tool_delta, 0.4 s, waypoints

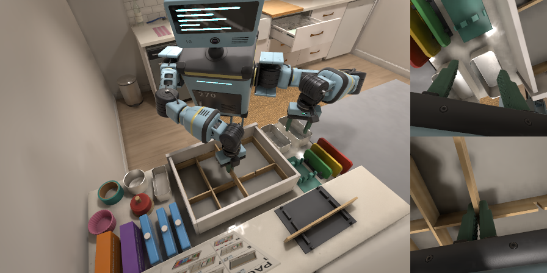R 66 714 469, 0 100 0, 92 0 40, 5. L 354 607 588, 0 100 0, -97 0 26, 61. Base. Camera 802, -4 73 68, 100 6 0

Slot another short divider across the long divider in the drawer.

R500501532500500500495 L500500500 B500500500
